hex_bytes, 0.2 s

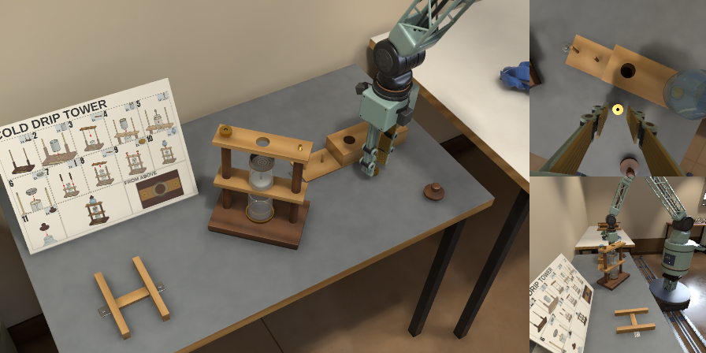R 320 1227 1183, 0 100 0, 71 0 71, 45. Base. Camera 1275, 2 74 67, 100 -3 0

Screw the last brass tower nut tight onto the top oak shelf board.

80880B88F800800800BE4800800800
